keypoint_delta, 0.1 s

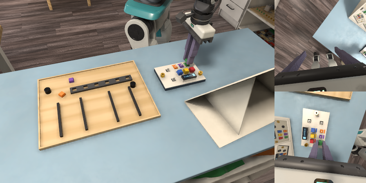R 217 502 605, 0 100 0, -31 -1 95, 17. L 519 318 902, 0 100 0, -41 0 -91, 128. Base. Camera 552, 2 76 65, 100 -3 0

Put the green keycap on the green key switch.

R500501499494500517505500484 L500500500 B500500500
